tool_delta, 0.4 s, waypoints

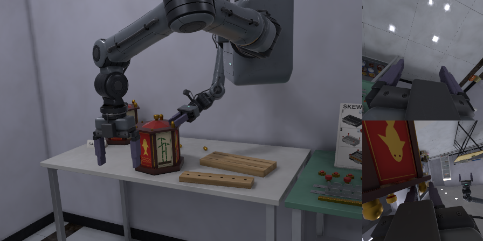R -54 399 1695, -71 31 -62, 66 0 -75, 31. L -187 331 980, 0 100 0, -95 0 32, 94. Base. Camera 628, -1 23 97, 100 5 0

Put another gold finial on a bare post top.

R480500459501507500500 L500500500 B500500500
